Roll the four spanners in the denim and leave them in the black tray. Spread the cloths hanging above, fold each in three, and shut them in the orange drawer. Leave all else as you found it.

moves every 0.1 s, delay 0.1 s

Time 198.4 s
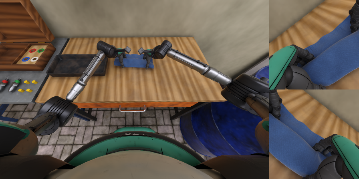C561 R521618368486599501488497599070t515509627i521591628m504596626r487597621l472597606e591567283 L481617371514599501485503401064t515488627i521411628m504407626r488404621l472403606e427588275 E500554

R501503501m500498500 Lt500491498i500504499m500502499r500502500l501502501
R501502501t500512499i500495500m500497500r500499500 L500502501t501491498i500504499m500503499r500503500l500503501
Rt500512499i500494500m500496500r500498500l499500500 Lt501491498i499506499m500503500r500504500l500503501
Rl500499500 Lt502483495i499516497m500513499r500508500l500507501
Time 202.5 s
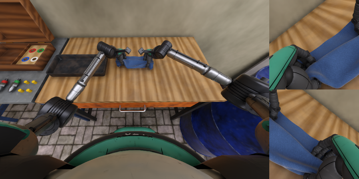C562 R521618368486599501488497599037t516517625i521569626m504570626r487569622l472568609e592567283 L481618371515599502485505401025t516468623i521430626m504427625r488432622l472432610e427588274 E500554

Ri500492499m500493499r500493499l500494500 Lt501482494l500501500
Rt499504499m500498499r500493499l500494500 Li500513497
Rt499504499i500493499r500493499l501494500 Lr500503499
Rt499508499i500497499m500498499l501500500
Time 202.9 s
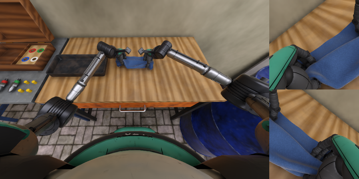C562 R521618368486599502488496599037t516514625i521565626m504567626r487564622l472561609e592567283 L481618371515599502484504401025t516469623i521430626m504428625r488433622l472433610e427588274 E500554

Rt500517498i499493498m500495499r501496499
Rt500526495i499488496m500493498r501495498l500502500
Rt501529494i499487496m500493498
R501502500t501527494i500486496m501492498l500499500 Ll500501500
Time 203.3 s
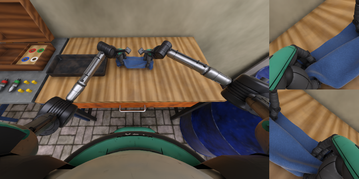C562 R521619368486599502488497599029t517519624i521561625m504566625r487564622l473561609e592567283 L481618371515599502484504401025t516469623i522431626m504428625r487434622l472433610e427588274 E500554

Rt500524494r501495498l500498500 L499502499
Rt500524494i500491497m500491497l500498500 Lt502481494
Ri499491497m500490497l500498500
R501504500t500524493i499491497r500496499l500498500
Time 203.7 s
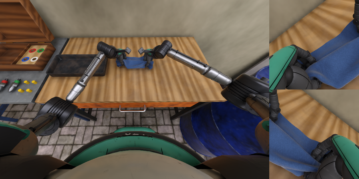C562 R521618368485599502487496599023t518523624i521557624m504565625r487564622l473559609e592567283 L481618371515599502484505401025t516469624i522431626m504428625r487434622l472434610e427588274 E500554

Rt499523493m500490497l500498500 Li499513496m501508498
Rt499522494i500491497 L499501501r500502500
R502502500l500499500 L499498501
R502498500t499522494m500490497l500499500 L499495501t501480493
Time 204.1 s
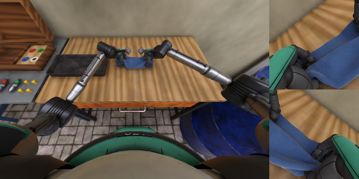C561 R521618368485599502487496599020t518525624i521556624m504564626r487563622l472557609e592567283 L481618371515599502484504401024t517469624i522432625m504428625r487434622l472434610e427588274 E500554

R502495500t499523493i499489496m500489497l500498500 L499492501i499512497
R501493500r501497499l500498500 L499489501
R501492500t499517495i499491497m501491497l500498500 L499489500
R501491500t499508498i500493499m500495499r500499500l500498500 L499489500m500508498l500501500
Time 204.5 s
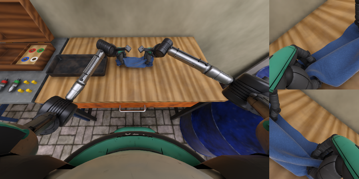C562 R521615367486599501488497599003t517538621i520553624m504557624r488560621l472555609e592566283 L481615371515599501484504401024t517469624i522432625m505429625r487435622l472434610e427588275 E500554

R501491500t499508498i500492498m500496499l500498500 L499489501
R500490501t500511497i500490497m500495499r500499500l500497500 L499489501
R500489500t500513495i499489496m500494498l500497500 L499489500
R500489500t500514495i499488496m500494499l501497500 L499489500
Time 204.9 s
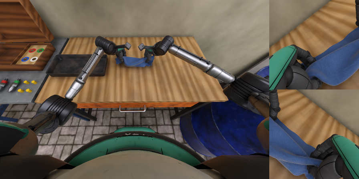C562 R521612368486599501488497599000t517538622i521553625m504554624r488559621l472552610e592565283 L481612371514599501484504401024t517469624i522433625m504429625r487435622l472435610e427587275 E500554

Rt500516494i498487495m500494498r500499500l501497500 L499492500
R500497500t501517494i499486495m501494498
Rm501494498r500499500
Rt501518493i499485494r500499500
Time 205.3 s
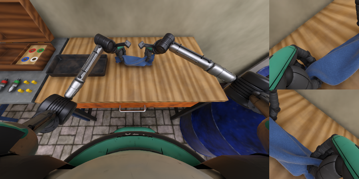C562 R521610368486599501488497599000t517537623i522552626m504552625r488558621l473549610e593564283 L481610371515599501484504401024t517469624i522433625m504429625r487435622l472435610e427586276 E500554

Rt500519492m500493497
Rr500499500
hold
Rt500520492r500499500 L499499500
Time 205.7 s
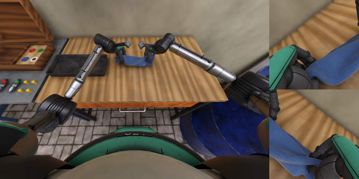C562 R521610368486599501488497599000t517537623i524551626m504550625r488557621l473549610e593564283 L481609371514599501484504401024t517469624i522433625m504428625r487435622l472435610e427586276 E500554

hold
Rr500499500
R501498499i496485494
R501496499r500499500 L500498499
R501493499m501494497 L500496499
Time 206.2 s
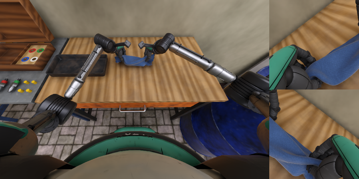C562 R521610368486599501488497599000t517537623i524551626m504550625r488556621l473549610e593564283 L481609371515599501484504401024t516469624i522433625m504428625r487435622l472435610e427586276 E500554

R501491499t500522492m501493497r500499500 L499494499
R500489499 L499493499
R500488498i496485494r500499500 L499493498
R500486497501500500500i496484493m501492497 L499493497
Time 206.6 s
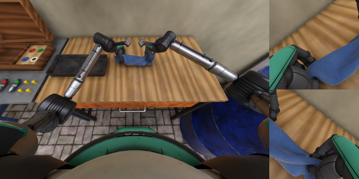C562 R521607367486599502488497599000t517537624i524551626m504550625r488555621l473549610e593563284 L481608371515599502484504401024t516469624i522433625m504428625r487435622l472435610e427586276 E500554

R500486497r500499500 L500492497500499500500
R500487497t501523491 L500492497
R501487497r500499500 L499492496
R501488496500499500500 L498493496
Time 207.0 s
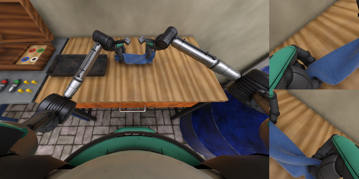C562 R521602366486599503488496599000t514536624i517550625m505549626r488554621l473549610e594562284 L481605370515599502485504401024t516469624i522433625m504428625r487435622l472435610e427586277 E500554

R500488496r500499500 L499492496
R500489496 L499492495
R500489495r500499500 L498492495
R500489494 L498493494
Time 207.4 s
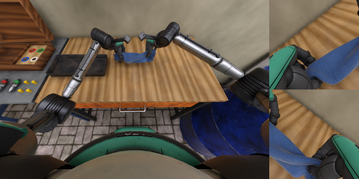C562 R520598365486599503487496599000t514536624i517550625m505548626r488553621l473549610e595561284 L481602368515599502485504401024t516469624i522433625m504428625r487435622l472435610e426586276 E500554

R499489494r500499500e504494500 L498492494
R499489494e504494500 L498492493
R499489492r500499500e504495499 L498492492
R499490491 L498492491
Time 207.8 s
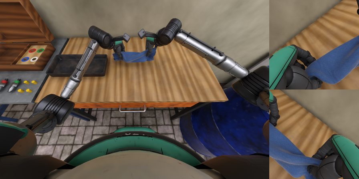C562 R520594363486599503487495599000t514536624i517550625m505548626r488552621l473549610e596559284 L481599366515599502485504401024t516469624i522433625m504428625r487435622l472435610e425586276 E500554

R498490491r500499499 L497491491
R498491490 L496492490
R498492490 L497493491
R498493492 L498494491
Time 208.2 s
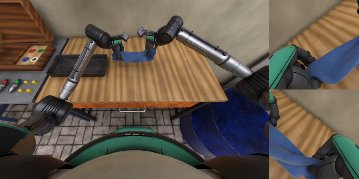C562 R519591359486599503487496599000t514536624i517550625m505548626r488550620l473549610e597559283 L480596362515599502485504401024t516469624i522433625m504428625r487435622l472435610e423586275 E500554

R499494493 L498495493
R500495495 L498496495i499511497r500502499
R500497497500500501500 L499497497t500495498m500503500r500503500l500502500
Lt499499500i500503500m500501501
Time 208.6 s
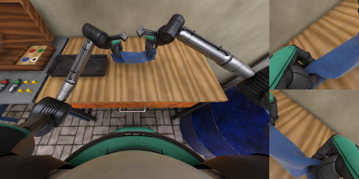C562 R518589356486599503487496599000t514536624i517550625m505548626r488550620l473549610e598558283 L479594359515599502485504401003t517455620i521440623m505436623r487436622l472435610e422586274 E500554

L500499499t499504502i500500501m500499501r500502500
Li500501500m500500501r500502500l501502500
Lt500501501i500502500r500502500
Lt500499500r500502500l500502500
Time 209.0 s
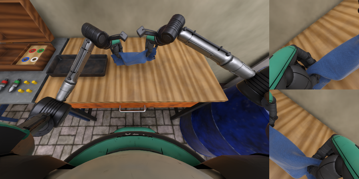C562 R518589356485599503487495599000t514536624i517550625m505548626r488550620l473549610e598558283 L479594359514599502485504401006t516459621i521440624m505436624r487439622l472437610e422586274 E500554

Rr500501501 Lt500497499i500502499m500502499
Lt500495498i499503499m500503499r500502500l500502500
Lt499504503i500501502m499503501r500505500l500506500
Rr500499500 Li500499502m499502501r500505500l500506500
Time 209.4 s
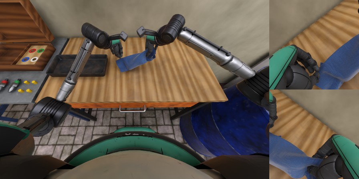C562 R518589356485599503487495599000t514536624i517550625m505548626r488551621l473549610e598558283 L479594359514599502485504401001t516456621i521443623m505438624r487441622l472439610e422586274 E500554

Lt499504503i500502501m500503501r500506500l500506499
Lt500498501i500505500m500505500
Lt500496500i500506500m500505500r500503500
Lt500496500i500505500m500505500
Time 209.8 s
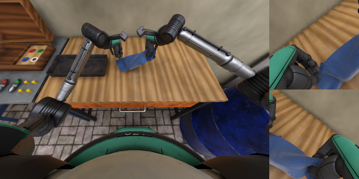C562 R518589356485599503487495599000t514536624i517550625m505548626r488550621l473549610e598558283 L479594359515599502485504401003t515461625i521444626m504442625r487448622l472446609e422586274 E500554

Lm500505500
Lt501494498i500505498m500501499
Lt501486495i499509496m500503498
Lt501488496i499507497
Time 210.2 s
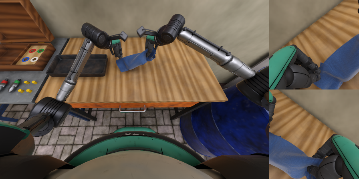C562 R518589356485599503487495599000t514536624i517550625m505548626r488550621l473549610e598558283 L479594359515599502485504401000t515458625i521448626m504448625r487449622l472447609e422586274 E500554

Lt501495499i500504499m500500501
Lt501503501i500498501m500494502r500494502l499495502
R500501500 L498499500501500501500t500526503i501476503m499475504r499473504l496478503
R501504500 L497499500t500544501i502461501m500455501r498459502l499458497
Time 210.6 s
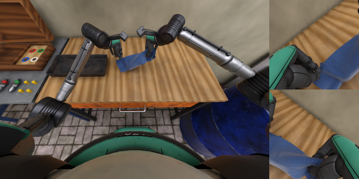C562 R518589356485599503487495599000t514536624i517550625m505548626r488550621l473549610e598558283 L479594359515599502485504401000t514457625i521447626m504446625r487448622l472446609e422586274 E500554

R501506500 L496500500500500501500t501547498i499460498m501457498r501460498l502460493
R502507500 L495501500500500501500i499473497
R502507500 L495500500i499481496r502486497l502490495
R502507500 L495500500500500502500
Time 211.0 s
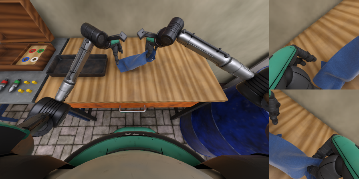C562 R519592356485599503487495599000t514536624i517550625m505548626r488550621l473549610e598559282 L477594359513599502485504401089t515506625i521407628m504398626r487402623l471401605e421586273 E500554

R501507500 L494501501
R501508501 L494501501500500502500
R502509501 L494501500
R502508501 L494501500501500502500
